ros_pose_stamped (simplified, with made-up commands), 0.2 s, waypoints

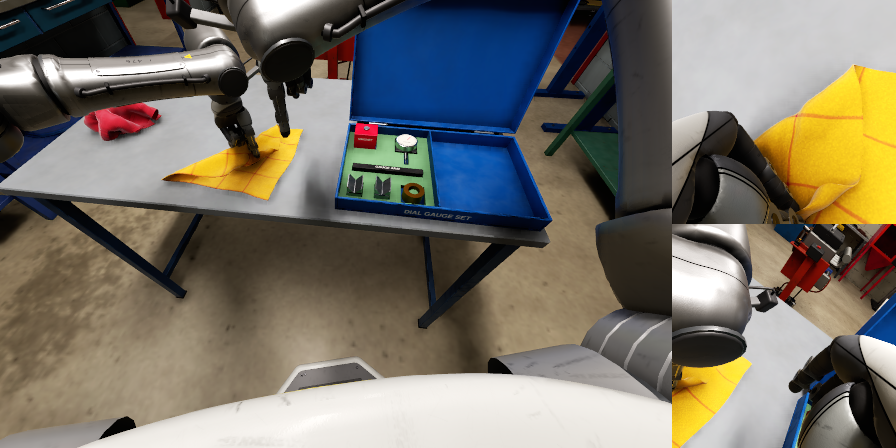R 571 16 1023, 0 0 -100, 97 -25 0, 74, tips 9 -10 133, 17 112 134, 6 47 80, -11 43 72. L 684 129 851, -38 -28 -88, -72 -51 47, 0, tips 17 -42 135, 18 -56 136, 7 -49 68, -11 -47 60. Base. Head -8 54. Camera 129 -9 1270, 58 -8 -81, -14 -99 0
right_pose: {position: {x: 0.5707, y: 0.0163, z: 1.0228}, orientation: {x: -0.790, y: -0.613, z: -0.002, w: 0.000}}
right_gripper: {position: 0.0737}
right_thumb: {thumb_x: 0.0087, thumb_y: -0.0101, thumb_z: 0.1330}
right_index: {index_x: 0.0165, index_y: 0.1123, index_z: 0.1338}
right_middle: {middle_x: 0.0065, middle_y: 0.0472, middle_z: 0.0802}
right_ring: {ring_x: -0.0112, ring_y: 0.0432, ring_z: 0.0716}
left_pose: {position: {x: 0.6842, y: 0.1287, z: 0.8509}, orientation: {x: 0.863, y: -0.443, z: -0.111, w: 0.217}}
left_gripper: {position: 0.0000}
left_thumb: {thumb_x: 0.0170, thumb_y: -0.0415, thumb_z: 0.1349}
left_index: {index_x: 0.0182, index_y: -0.0558, index_z: 0.1358}
left_middle: {middle_x: 0.0072, middle_y: -0.0486, middle_z: 0.0677}
left_ring: {ring_x: -0.0106, ring_y: -0.0470, ring_z: 0.0601}
base: {forward: 0.0000, left: 0.0000, turn_left: 0.000}
head: {pan: -0.136, tilt: 0.941}

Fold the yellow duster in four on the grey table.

right_pose: {position: {x: 0.5709, y: 0.0166, z: 1.0227}, orientation: {x: -0.790, y: -0.613, z: -0.001, w: 0.000}}
right_gripper: {position: 0.0740}
right_thumb: {thumb_x: 0.0088, thumb_y: -0.0099, thumb_z: 0.1331}
right_middle: {middle_x: 0.0064, middle_y: 0.0472, middle_z: 0.0801}
right_ring: {ring_x: -0.0104, ring_y: 0.0430, ring_z: 0.0722}
left_pose: {position: {x: 0.6748, y: 0.1215, z: 0.8457}, orientation: {x: 0.868, y: -0.447, z: -0.097, w: 0.194}}
left_thumb: {thumb_x: 0.0218, thumb_y: -0.0796, thumb_z: 0.1152}
left_index: {index_x: 0.0253, index_y: -0.0188, index_z: 0.1148}
left_middle: {middle_x: 0.0072, middle_y: -0.0483, middle_z: 0.0677}
base: {forward: 0.0002, left: 0.0003, turn_left: -0.001}
head: {pan: -0.138, tilt: 0.939}
